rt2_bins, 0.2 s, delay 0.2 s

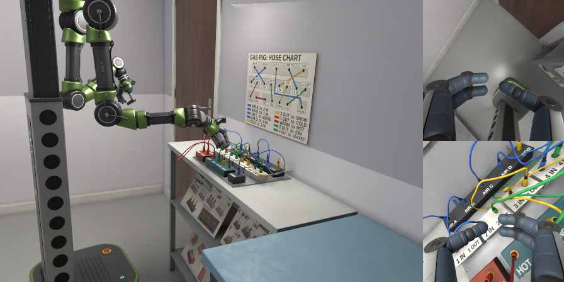R 594 -375 949, 60 -31 -73, -68 -69 -26, 15, tips 0 -17 129, 12 15 130, -12 15 131. L 359 341 1058, 11 33 -94, 48 -84 -24, 16, tips 0 17 130, 12 -16 131, -12 -16 130. Base. Camera -287 -1556 1334, 54 81 -24, 84 -55 3

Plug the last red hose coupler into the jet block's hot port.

0 129 128 127 128 128 128 224 128 128 128 128 128 128 128 128 128 128 128 128 128 128 128 222 128 128 128 128 128 128 128 128 128 128 128 128
